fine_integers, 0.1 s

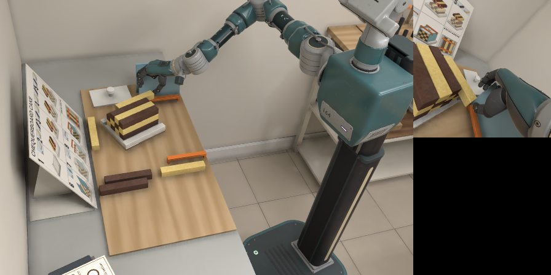R 441 -561 113, 24 -25 -94, 69 -64 34, 40, tips 15 19 124, 24 74 125, 6 74 125, -10 40 66, -21 39 60. Base. Camera 975 659 1128, -41 -61 -68, -87 48 10
44149,-56082,11293,25761,11153,1743,4019,1542,1871,12428,2379,7380,12505,603,7400,12509,-956,3997,6564,-2134,3949,5956,0,0,0

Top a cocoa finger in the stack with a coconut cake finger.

45369,-55797,11298,25740,11128,1845,4028,1555,1868,12428,2377,7391,12494,601,7358,12504,-960,3998,6565,-2118,3949,5969,-8,-3,6
